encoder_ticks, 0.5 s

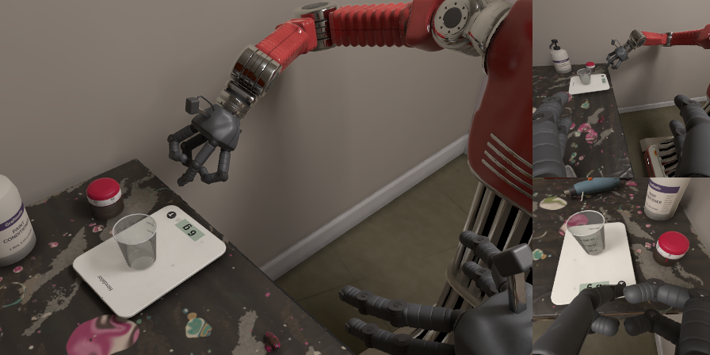R joints 34 72 -26 120 50 -58 127, 588 -387 849, 73 7 -68, 10 -100 0, 0, tips 0 0 147, 18 11 108, -18 11 108, -18 -11 108. L joints 68 33 -26 87 -65 90 -136, 560 115 1039, -11 -92 -38, -99 11 4, 126, tips 18 74 147, 18 -74 147, -18 -74 147, -18 74 147. Torso joints 306. Camera 873 315 1445, -43 -65 -62, -83 55 0
2437,2865,1748,3409,2612,1384,3490,0,0,0,147,18,11,108,-18,11,108,-18,-11,108,2818,2425,1755,3040,1307,3074,506,126,18,74,147,18,-74,147,-18,-74,147,-18,74,147,306

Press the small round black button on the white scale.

2336,3092,1805,3532,2678,1493,3618,0,0,0,147,18,11,108,-18,11,109,-18,-11,109,2818,2425,1755,3039,1306,3074,506,126,18,74,147,18,-74,147,-18,-74,147,-18,74,147,306
